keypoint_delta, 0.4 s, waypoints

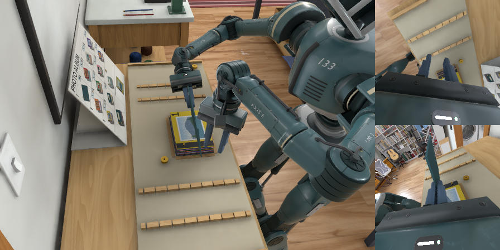R 49 732 858, 18 28 -94, -98 17 -14, 3. L 104 636 583, -11 99 -14, -88 -3 47, 30. Base. Camera 884, 4 70 72, 100 -5 0

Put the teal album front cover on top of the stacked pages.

R488514535516490503532504507 L536511440487495505453488468 B500500500
